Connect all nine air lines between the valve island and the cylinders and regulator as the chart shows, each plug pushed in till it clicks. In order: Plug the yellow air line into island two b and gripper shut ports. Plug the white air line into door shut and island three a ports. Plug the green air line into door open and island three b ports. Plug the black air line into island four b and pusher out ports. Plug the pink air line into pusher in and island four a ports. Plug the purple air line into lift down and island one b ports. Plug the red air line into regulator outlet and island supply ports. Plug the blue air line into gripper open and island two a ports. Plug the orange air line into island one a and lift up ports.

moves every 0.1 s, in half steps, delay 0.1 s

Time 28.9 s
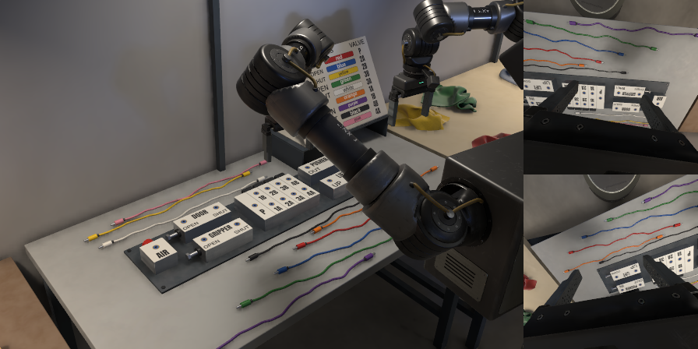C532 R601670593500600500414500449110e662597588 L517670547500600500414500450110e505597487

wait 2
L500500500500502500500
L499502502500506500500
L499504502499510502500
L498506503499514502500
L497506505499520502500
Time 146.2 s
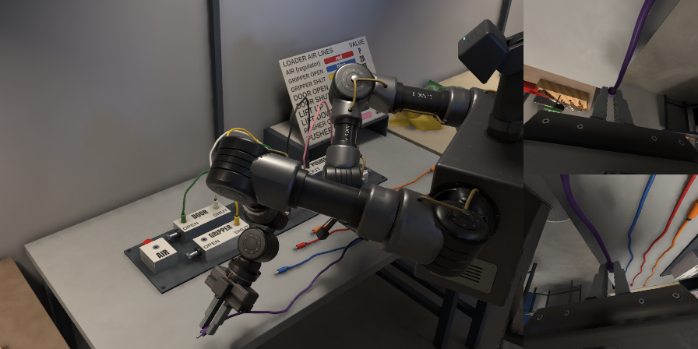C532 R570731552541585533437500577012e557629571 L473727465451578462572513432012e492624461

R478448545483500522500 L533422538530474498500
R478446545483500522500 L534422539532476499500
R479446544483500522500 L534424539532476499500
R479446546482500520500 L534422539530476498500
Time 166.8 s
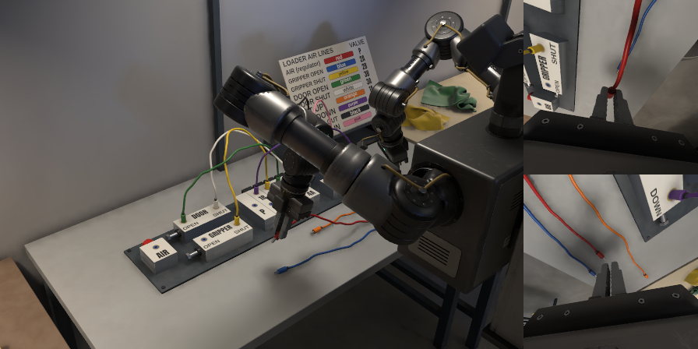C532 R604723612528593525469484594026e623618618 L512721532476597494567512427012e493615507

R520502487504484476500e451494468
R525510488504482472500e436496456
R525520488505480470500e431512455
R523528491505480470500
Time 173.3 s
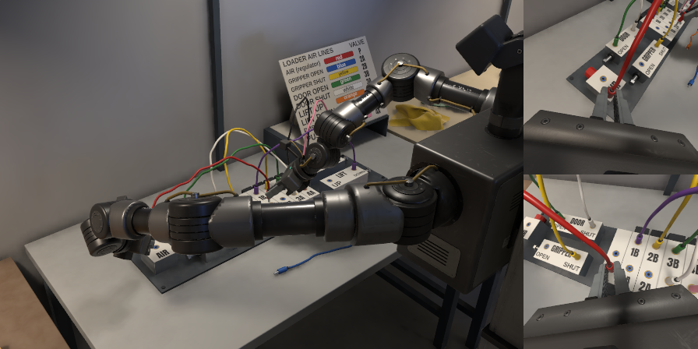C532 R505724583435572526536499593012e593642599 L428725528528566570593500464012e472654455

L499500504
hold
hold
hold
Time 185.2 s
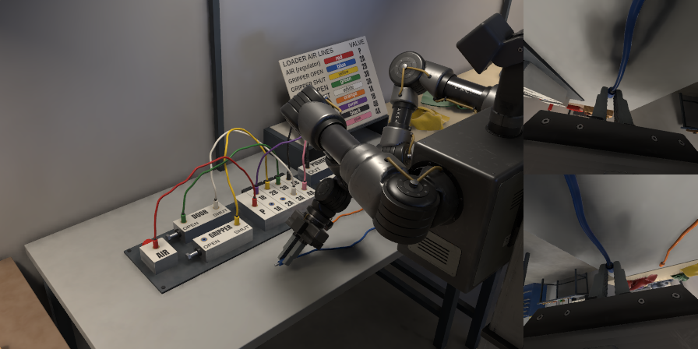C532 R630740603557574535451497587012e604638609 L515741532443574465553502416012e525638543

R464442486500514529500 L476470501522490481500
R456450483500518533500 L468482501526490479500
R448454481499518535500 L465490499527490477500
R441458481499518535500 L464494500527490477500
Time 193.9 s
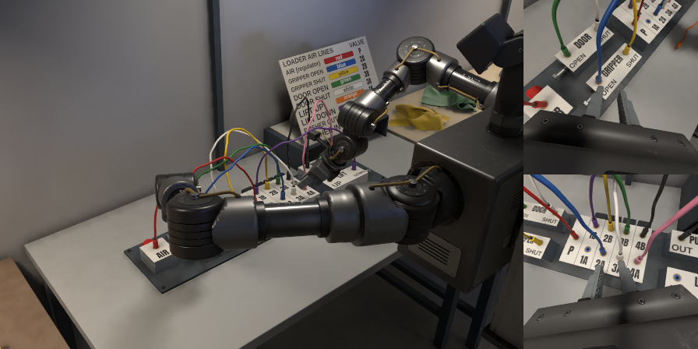C532 R535720597450580532537486592026e606630610 L469720538520583552592501462026e473645444

R557454515508476465500e525426497 L554456476471504515500
R558454514507476464500 L555456474471504515500
R560452515506476466500 L555456474471504515500
R561454516507478467500 L554454476471502515500
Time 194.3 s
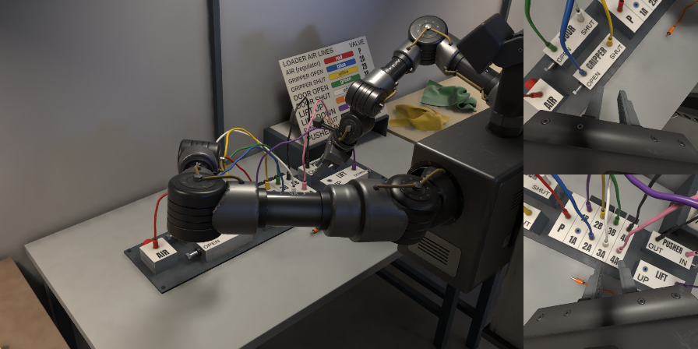C532 R546710600464589530516475595026e612616610 L480711533512593535591504460026e473636447

R560452518507478467500 L553452477471502515500e507440548
R560452518507476467500 L554452476470504514500e510434554
R560450518506476466500 L555452474471504512500e517426559
R558450517506478466500 L555452474471504512500e525416561
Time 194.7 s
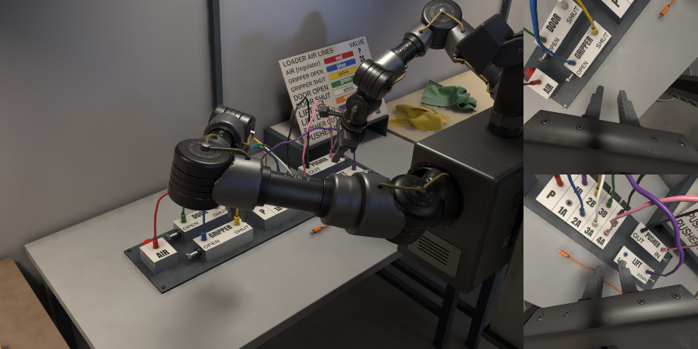C532 R558700604480593530494468595026e617605608 L491702528503599516590504457026e475623457

R559450519507478467500 L552450474471502515500e537402564
R555454519508480469500 L549454477474502514500e539412561
R547458516506482473500 L542458480476502511500e540424552
R536468511504486479500 L533468483481502507500e533442541
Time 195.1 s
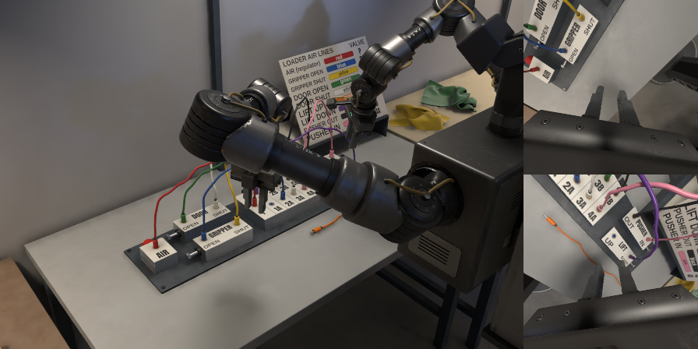C532 R568691608495594533475467591026e621596604 L500693523494600499589505455026e482606468

R523480508503490485500 L519478489488502504500e527456527
R512490503 L510490495493500503500
L504498498
hold
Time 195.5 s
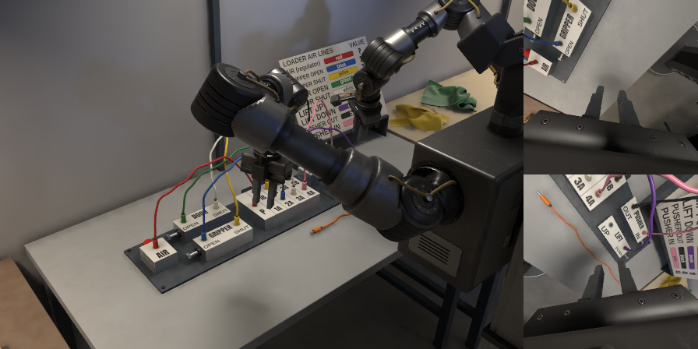C532 R571690608498594533470468590026e622594603 L502691522493600495589504455026e486600472

hold
hold
hold
B494500492
B483500475
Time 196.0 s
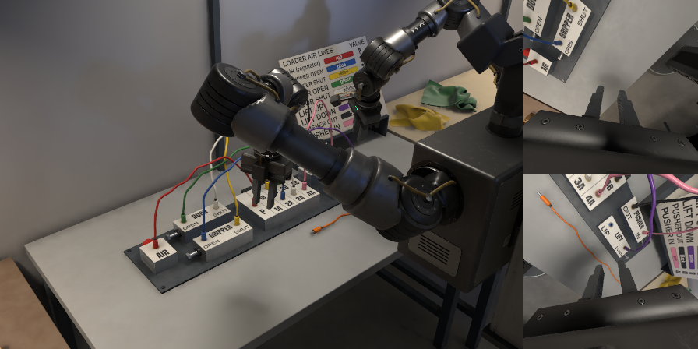C532 R573690608499594533472468590026e623594603 L503691523493600495588504453026e486600472

R506498499 B470501457
L511494498 B463502445
B461502444
R506498499 L504496501500502500500 B467501453
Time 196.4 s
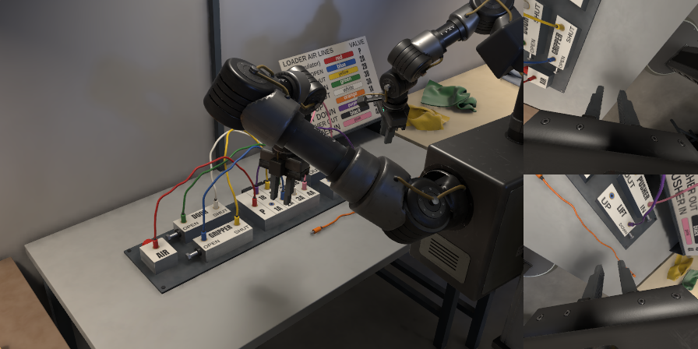C532 R599689603503594533484467593026e648594591 L518690529492600496581504442026e494600482

B479501471
R488504504 L487506501 B493500485
R487504506 B507500483
B519500468
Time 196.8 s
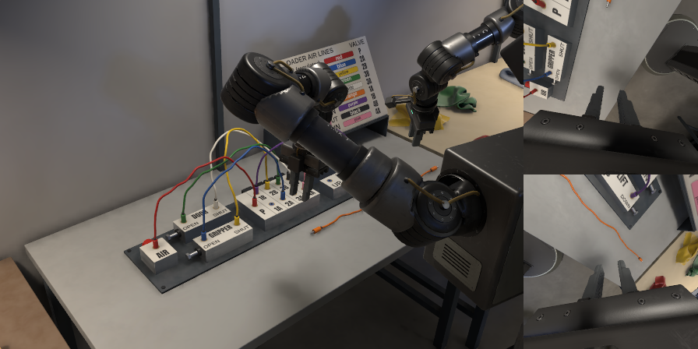C532 R609689601505594533491467594026e658594586 L523691532492600497577504436026e496600487

R503502507 B526499452
L508500510 B527499449
B522499458
L501498496 B512500477
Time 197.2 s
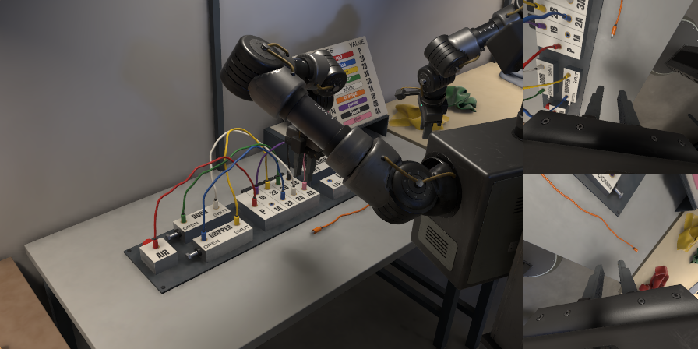C532 R623690616510594532503468595026e669594592 L529691559492600497567503426026e496600516

hold
R494494487
L498498492
R501502503
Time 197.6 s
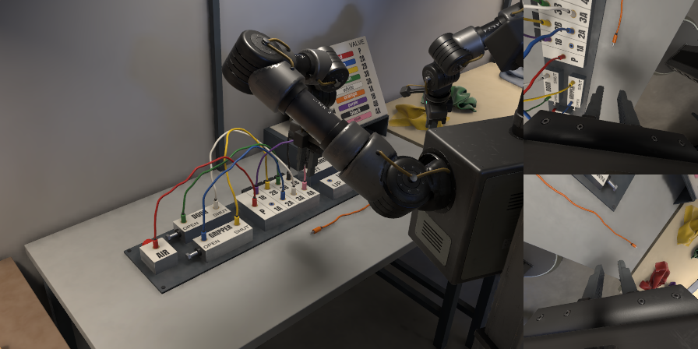C532 R624689614510594532504467594026e670594592 L529690558492600498566504425026e496600518

hold
hold
hold
hold
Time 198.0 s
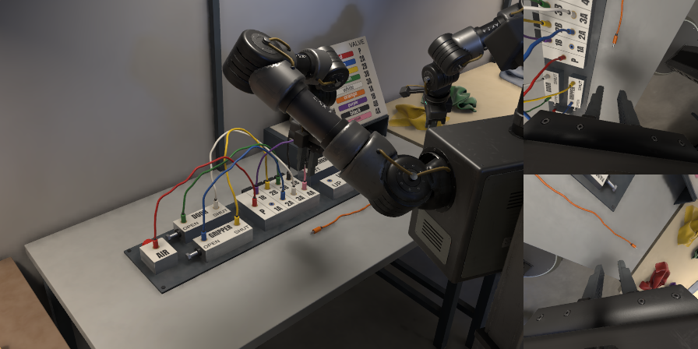C532 R624690615510594532504468595026e670594592 L529691559492600498566504425026e496600518

hold
hold
R505504510499498497500 L504502505498500503500
R511506519500494493500 L507506507495500504500
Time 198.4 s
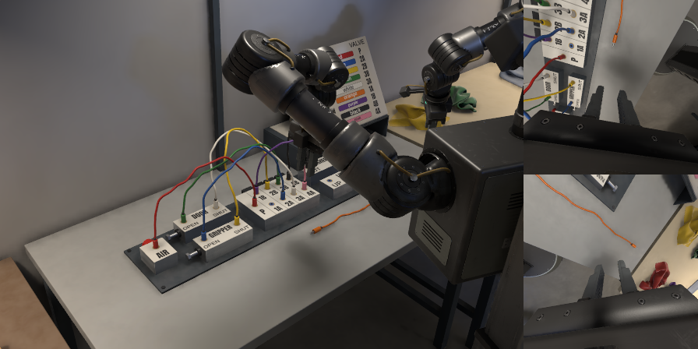C532 R625690616511594532503468595026e670594592 L529691560491600497566504425026e497600518

R520514532497490486500 L513516513492502509500
R527526546496486481500 L516528520489502514500
R535542561496482476500 L520542525484502518500e566504586
R540554571497480472500 L522552529482502520500e586504594
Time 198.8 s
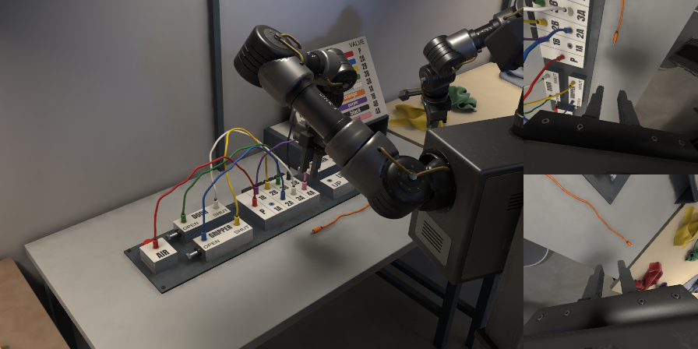C532 R630696626521593531488470595026e667598594 L533697563481597488565503424026e506601531

R541560572496478469500 L522560529481502521500e594516597
R541564572496478469500 L521564526481502521500
R539566568497478467500 L519566522481502521500
R538568570497476467500e453578517 L518568524481504521500
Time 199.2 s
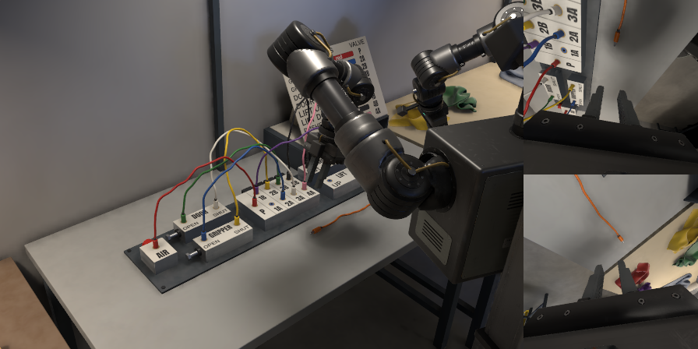C532 R638708639534588533471477593026e659610598 L536709568468592477564502423026e524607550

R535570568496476469500e462586518 L518568524481504521500
R535572568496478469500e461592515 L517568521480504523500e605566566
R534570565498478470500e458596509 L516564520481502521500e613562557
R533570560498478470500e467602507 L512564518481502521500
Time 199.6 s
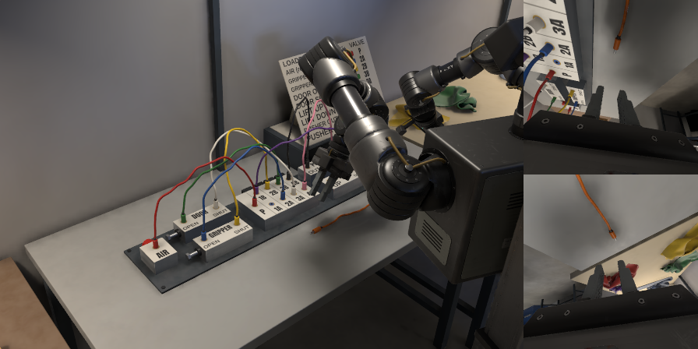C532 R644722653547580537453488587026e651628601 L540723573455582465562501421026e544621564

R526564548497478472500e477606506 L508558513485502519500
R520556539499482476500e480600501 L505552510486504517500
R513542528499486483500e487574498 L503538507490502512500e543542511
R508528517500492488500e491548496 L502524504495502508500e525546509
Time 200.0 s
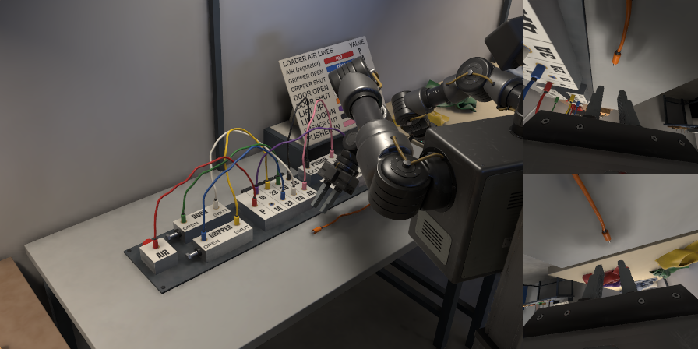C532 R649733662555572541441499581026e647647601 L541733575445572458561500421026e559635570

R503514507e497526498 L501512498e509526504
R500504500501498498500 Le502512501
L498498499500500500500
L500500500
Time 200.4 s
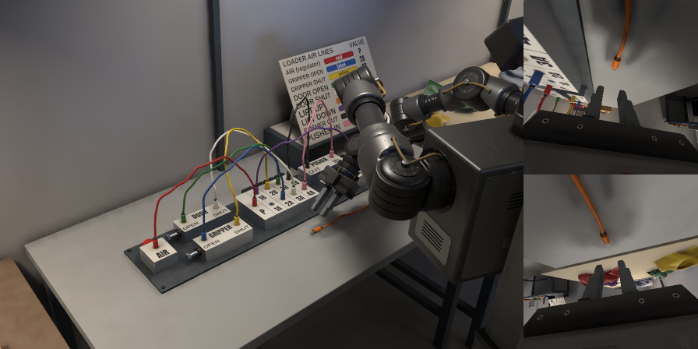C532 R649735662556571543439500580026e646650601 L541735575444571457560500420026e560638571

hold
hold
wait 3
L498498499
hold
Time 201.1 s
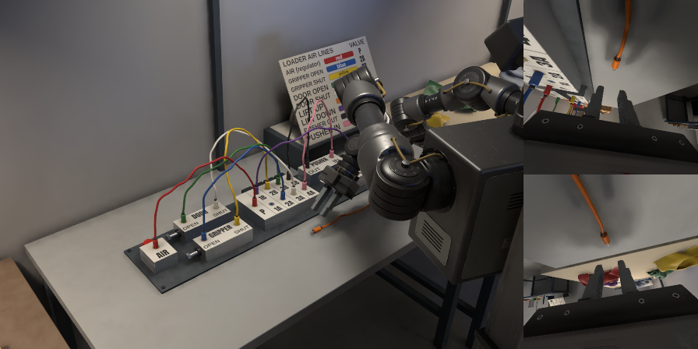C532 R649735662556571543439500580026e646650601 L541735575444571457560500420026e560638571

hold
hold
R498506499500500500495 L501508498500500500495
R498516499500498500500 L501518498
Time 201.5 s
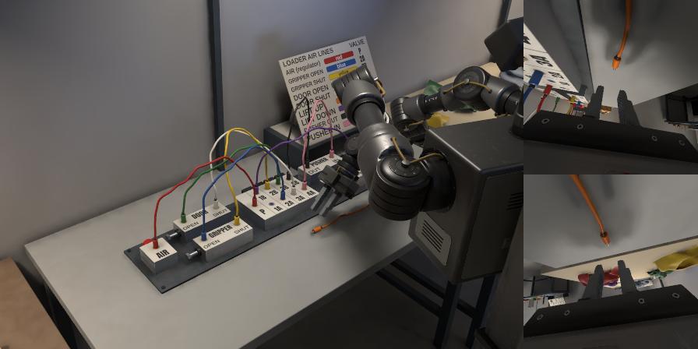C532 R649736662556571543439500580021e646650601 L541736575444571457561500420026e560638571

R498530499500496500500 L501530498500498500500
R500538500500494500500e503532502 L500538500
R501546498e504544501 L502548501500496500500
R501548498500496500500e508546498 L502550501
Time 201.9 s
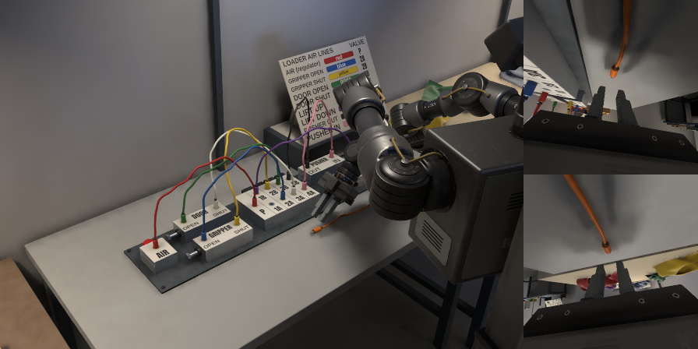C532 R649744662555571544437500578021e647656601 L541744575445571456562500422021e561646571

R501544498e504546498 L501544498
R500534500e506536494 L499532497
R500522500e503526495 L499522497
R500514500e502518497 L500514500
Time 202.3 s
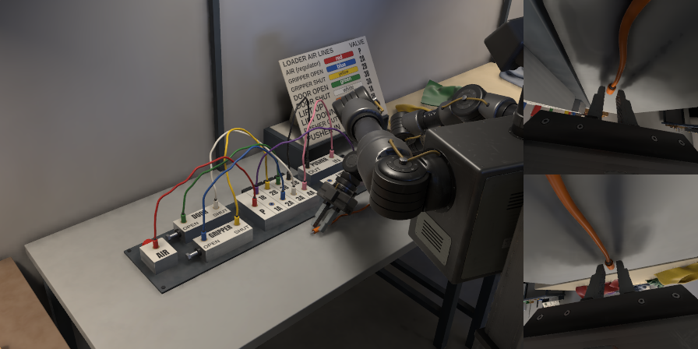C532 R649750662554571545436500577021e647664600 L541750575445571456562500422021e561653571

hold
L500504500
hold
R500504500500500500479 L500504500500500500479
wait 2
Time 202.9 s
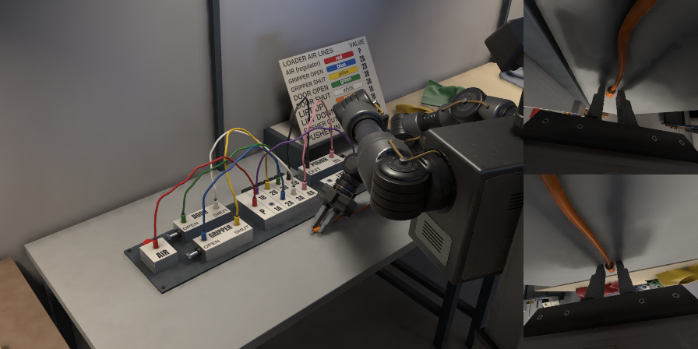C532 R649750662555570545436500577019e647665600 L541750575445570456562500422020e561654571

hold
hold
hold
hold
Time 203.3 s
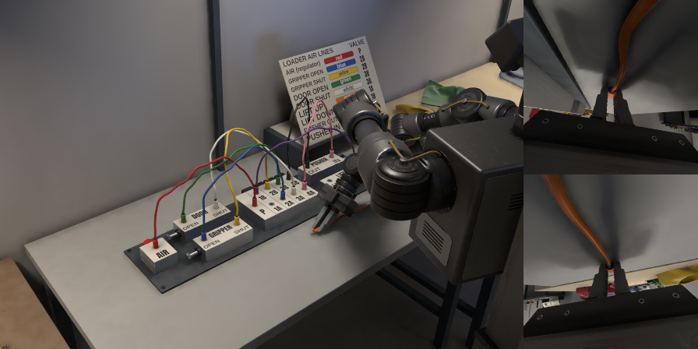C532 R649750662555570545436500577012e647665600 L541750574445570456562500422012e561654571

hold
R498492499 L501492503
R497478498 L502480504
R493460496498502503500 L504462501504498498500
R489448491497504508500 L509450494508496495500
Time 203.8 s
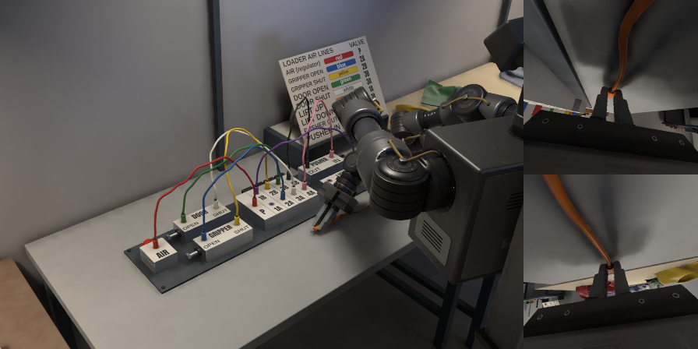C532 R648747662554571545436500577012e648661601 L542747575445571456563500422012e560650571

R484440487497506515500 L511442483514494493500e457420493
R480440482496510521500 L510446473518492490500e442412486
R475448479491512528500 L508454465525488488500
R469456478491514532500 L506462458529484485500
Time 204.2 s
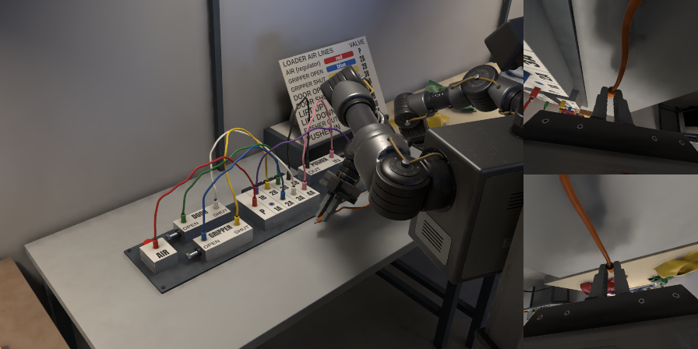C532 R645735658546579540441494581012e655648605 L544736570451579463567506426012e548634569

R463458473492516535500 L502464456530484484500
R458458470492516535500e535442508 L497464457530484484500
R452460467490516534500e528436501 L492462461531484482500
R449462462490514534500e531442501 L488460464531484482500
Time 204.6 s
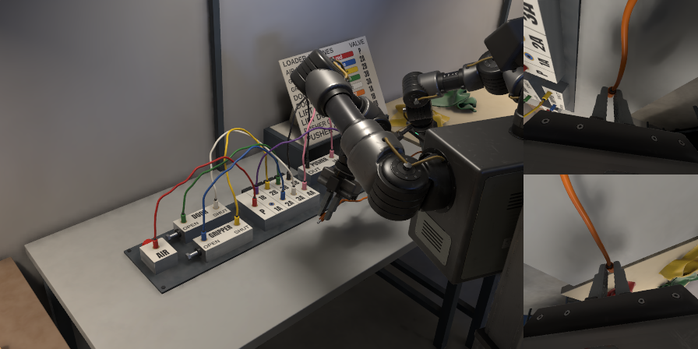C532 R635726652528592529455486588012e663636607 L543728561466592480577514437012e529623560

R444466458492514535500e538460503 L480460468533484483500
R438468455492516535500 L473462475531484485500e400472426
R434472455490516537500 L468464484531484485500
R430476454489516536500 L461466491530486484500
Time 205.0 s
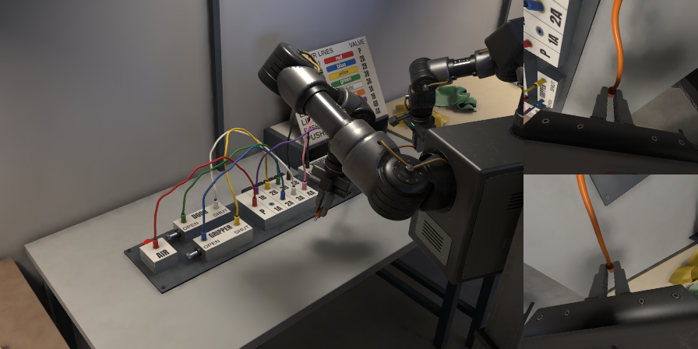C532 R624720644510597522466482592012e670630608 L538721557477597496584518448012e509616545

R426480452492514535500 L457470500531486485500
R423486450492514535500 L454474508531486485500
R420492450492514535500 L454482515531484485500
R420496455490516534500 L454488523533484483500
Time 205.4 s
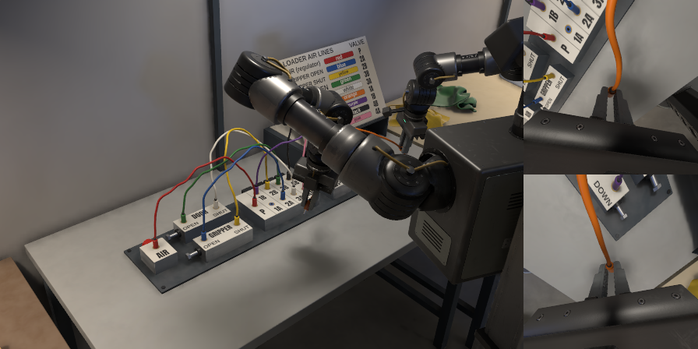C532 R609717634488598516481482596012e674631609 L530715558487598515591518461012e492616525

R419500457492516535500 L456496531533484483500
R419504459492514535500 L458500535531486485500
R419508464490514537500 L460506536531486485500
R421510468490516537500 L463512538531486485500
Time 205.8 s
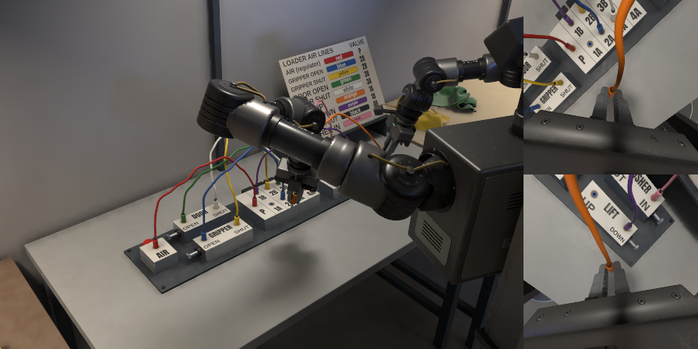C532 R592718625466593512495485599012e675638610 L521715565495593536596514475012e480625506

R422512473492516535500 L468516541533484486500
R422516478492516535500 L472520544534484484500
R423518483493514536500 L474524543533486483500
R428520489493514536500 L477526542533486483500
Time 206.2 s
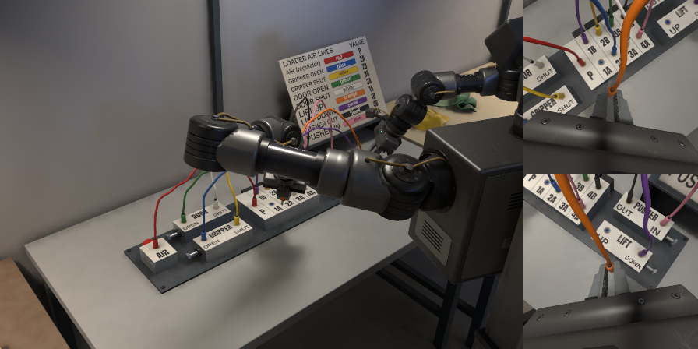C532 R574721620444582512511493599012e674650611 L514720574500582557599507490012e474638493

R439518494494514532500 L483522537530486486500
R451516499495512526500 L488520530526488489500
R464510500497508519500 L492516523517492492500
R478508500497504512500 L495510516512496493500
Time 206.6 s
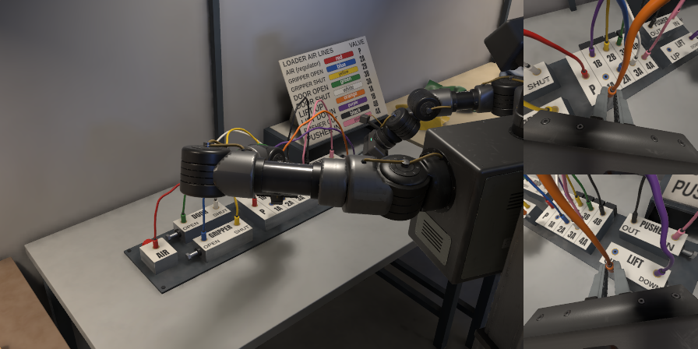C532 R565724619432572513519499598012e674661610 L511724580501572569600501498012e473647487

R490504501498502506500
hold
L504500501
hold
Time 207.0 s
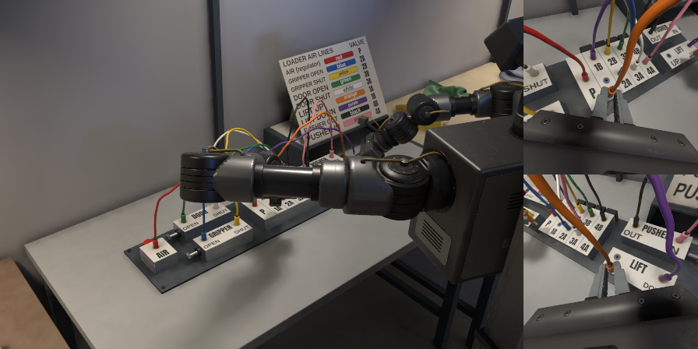C532 R564724620431571513519500598012e674662609 L511724580501571571600500498012e473648486

hold
hold
R496502502 L499502504
R490506505 L498504511
R482510510 L495508523
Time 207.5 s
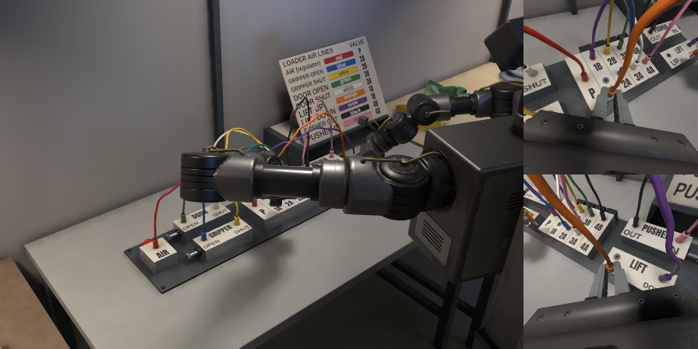C532 R564724620431571513519500598012e673663609 L511724581501571571600500498012e473648487

R476514515 L494512532
R471516519 L492516538
R469520518 L493520541
R474520514 L493522533502500501500
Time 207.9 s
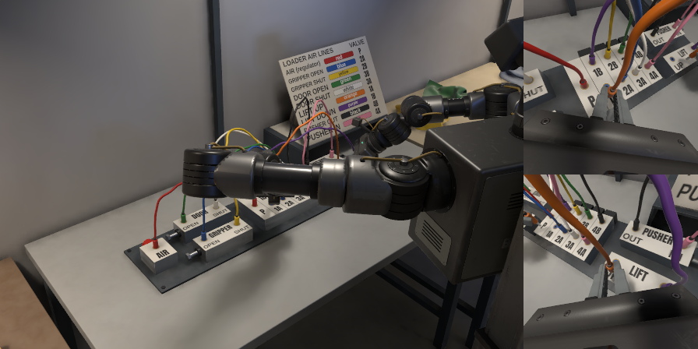C532 R558728623431571513519500598012e666664607 L509728589502571570600500498012e474649494

R481522511 L495522523
R488522507 L497520512
R496522502 L499520504
R500520500 L502518501
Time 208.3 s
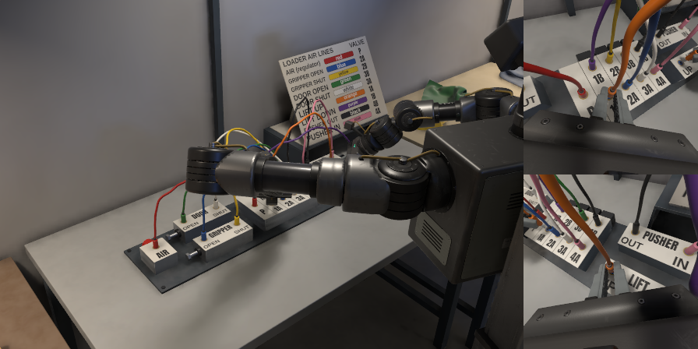C532 R555732625431571513519500598012e663667606 L508732592501571571600500498012e475652497

R502516501 L503516499e502502508
R502514501 L500514500
R502512501 L500512500
R502510501
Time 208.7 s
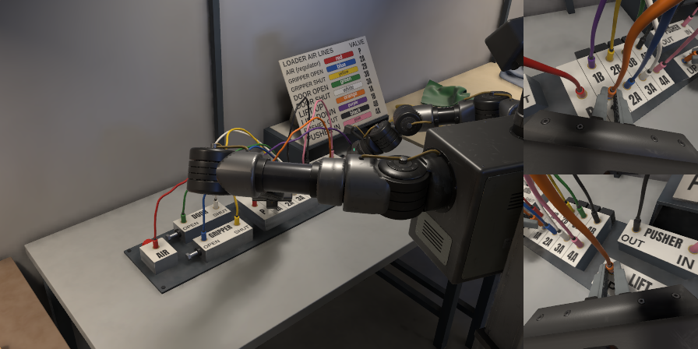C532 R555734625430570513519500598012e663669605 L508734592501570571600500498012e475653498

hold
hold
R502516501 L498514499
R502524501 L498522499
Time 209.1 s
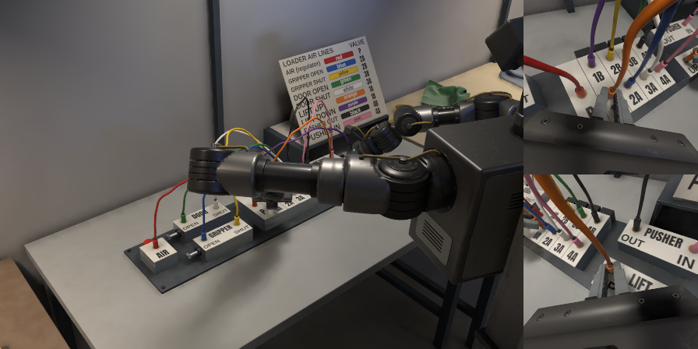C532 R555734625430570514519500598012e663669605 L508735592501570571600500498012e475653498

R502530501 L498528499
R500534500 L498532499
R502530501 L500528500
R502530501498500496500
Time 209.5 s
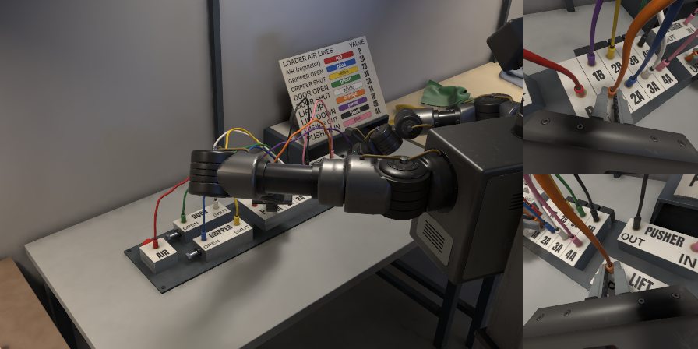C532 R555735625429569514519499598012e663671605 L508736592501569573600501499012e475654499

R502520501 L498518499
R500510500 L498512499
R500502500 L498506499
R502498501 L498502499
